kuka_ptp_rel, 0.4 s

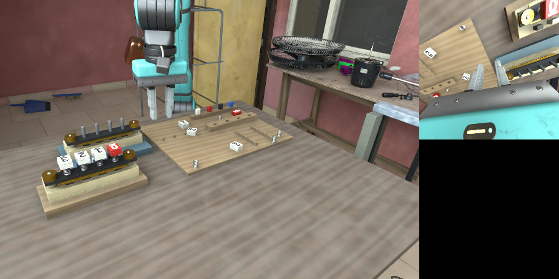R joints 49 11 91 -1 79 156, 522 -534 122, -1 0 -100, -41 -91 1, 26. Camera 1017 -971 402, -55 69 -47, 77 64 5

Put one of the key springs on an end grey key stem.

PTP_REL {A1 -4.42, A2 4.60, A3 -1.64, A4 0.03, A5 -3.00, A6 4.43}
